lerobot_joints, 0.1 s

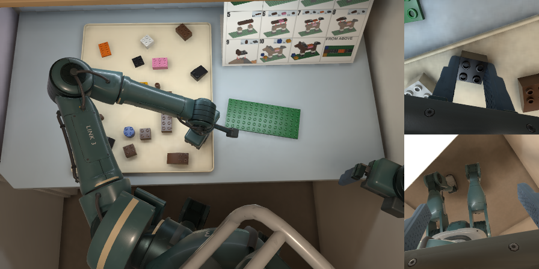R joints -20 140 57 113 -38 91 -123, 316 -169 376, 0 0 -100, 0 -100 0, 110. L joints 102 51 -125 124 -99 65 -22, 360 209 23, 1 0 -100, -100 9 -1, 31. Torso joints 316. Base. Camera 112 84 1028, 24 12 -96, 45 -89 0
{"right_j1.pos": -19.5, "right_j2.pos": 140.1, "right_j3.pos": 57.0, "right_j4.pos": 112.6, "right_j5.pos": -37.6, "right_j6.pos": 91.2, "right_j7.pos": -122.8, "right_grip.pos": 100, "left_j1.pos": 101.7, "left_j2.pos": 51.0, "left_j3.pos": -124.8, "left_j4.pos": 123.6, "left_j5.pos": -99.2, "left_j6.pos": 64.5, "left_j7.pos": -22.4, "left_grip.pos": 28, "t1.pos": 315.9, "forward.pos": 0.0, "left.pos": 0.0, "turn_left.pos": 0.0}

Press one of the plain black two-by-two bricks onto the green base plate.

{"right_j1.pos": -19.5, "right_j2.pos": 140.1, "right_j3.pos": 57.0, "right_j4.pos": 112.7, "right_j5.pos": -37.6, "right_j6.pos": 91.2, "right_j7.pos": -122.8, "right_grip.pos": 100, "left_j1.pos": 102.9, "left_j2.pos": 51.1, "left_j3.pos": -123.9, "left_j4.pos": 123.9, "left_j5.pos": -97.7, "left_j6.pos": 65.7, "left_j7.pos": -22.8, "left_grip.pos": 17, "t1.pos": 316.0, "forward.pos": 0.0, "left.pos": 0.0, "turn_left.pos": 0.0}
